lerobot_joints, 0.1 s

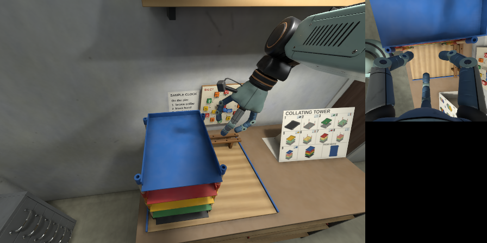R joints 12 -7 99 22 83 22, 366 13 410, 4 34 -94, 80 -57 -17, 60, tips 0 -38 147, 34 19 146, -33 19 147. Torso joints 253. Base. Head -8 40. Camera 58 199 710, 75 -10 -65, -13 -99 0
{"j1.pos": 12.4, "j2.pos": -7.3, "j3.pos": 98.7, "j4.pos": 21.9, "j5.pos": 82.6, "j6.pos": 21.5, "grip.pos": 43, "thumb_x.pos": 0.0, "thumb_y.pos": -37.8, "thumb_z.pos": 146.5, "index_x.pos": 33.6, "index_y.pos": 18.8, "index_z.pos": 146.1, "middle_x.pos": -33.1, "middle_y.pos": 19.3, "middle_z.pos": 146.8, "t1.pos": 252.7, "forward.pos": 0.0, "left.pos": 0.0, "turn_left.pos": 0.0, "pan.pos": -7.6, "tilt.pos": 40.5}

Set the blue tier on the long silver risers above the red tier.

{"j1.pos": 20.3, "j2.pos": -8.8, "j3.pos": 100.1, "j4.pos": 22.2, "j5.pos": 85.8, "j6.pos": 14.2, "grip.pos": 42, "thumb_x.pos": 0.0, "thumb_y.pos": -38.3, "thumb_z.pos": 146.5, "index_x.pos": 33.3, "index_y.pos": 18.6, "index_z.pos": 146.1, "middle_x.pos": -33.1, "middle_y.pos": 19.2, "middle_z.pos": 146.9, "t1.pos": 252.7, "forward.pos": 0.0, "left.pos": -0.1, "turn_left.pos": 0.0, "pan.pos": -7.6, "tilt.pos": 40.5}
